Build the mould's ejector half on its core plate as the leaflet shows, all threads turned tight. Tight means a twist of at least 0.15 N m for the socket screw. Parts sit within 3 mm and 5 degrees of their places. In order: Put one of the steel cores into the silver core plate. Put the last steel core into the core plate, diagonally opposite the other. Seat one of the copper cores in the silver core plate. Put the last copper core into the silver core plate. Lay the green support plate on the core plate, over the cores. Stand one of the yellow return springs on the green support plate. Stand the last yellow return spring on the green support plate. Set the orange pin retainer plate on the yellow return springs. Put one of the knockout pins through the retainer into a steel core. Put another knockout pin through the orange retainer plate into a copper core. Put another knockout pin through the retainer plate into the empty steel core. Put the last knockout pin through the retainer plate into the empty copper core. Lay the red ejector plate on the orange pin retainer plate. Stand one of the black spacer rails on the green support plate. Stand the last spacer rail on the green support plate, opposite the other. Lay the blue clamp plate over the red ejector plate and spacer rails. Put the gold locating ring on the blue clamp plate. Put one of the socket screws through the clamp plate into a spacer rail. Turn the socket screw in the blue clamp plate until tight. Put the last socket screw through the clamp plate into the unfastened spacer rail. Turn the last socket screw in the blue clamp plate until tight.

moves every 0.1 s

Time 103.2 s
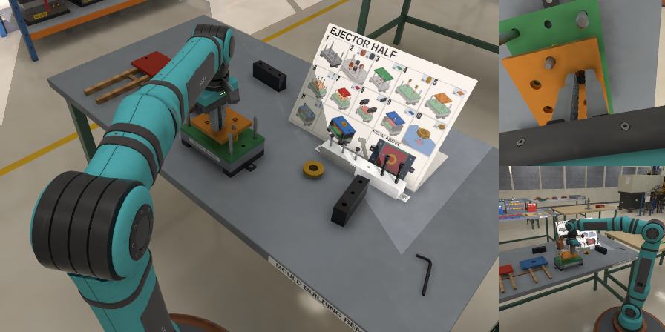C543 R479672466501600501430501428010

hold
hold
hold
R500499499500500500512
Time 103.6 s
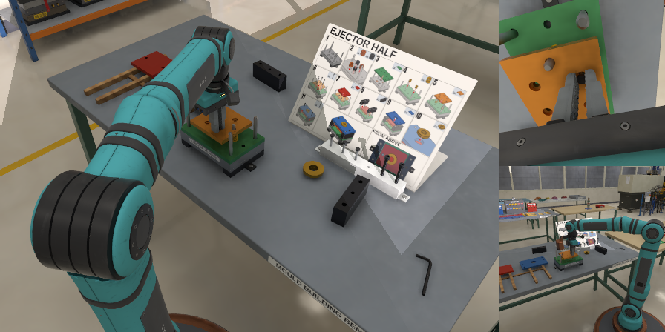C543 R479672466501600501430501428011

hold
hold
hold
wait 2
R499483498500500500504
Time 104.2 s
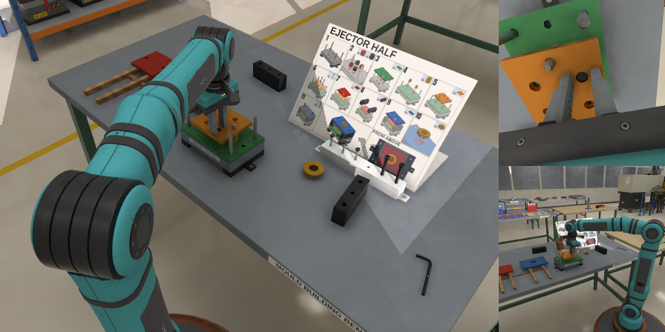C543 R479672467501600501430501428022

R501467498
R507451497
R517447496
R536464495
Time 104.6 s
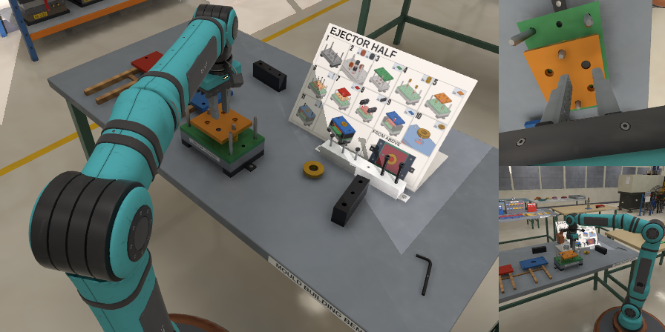C543 R483658466501600501430501428026

R553487493
R565506491
R570515490
R571517490
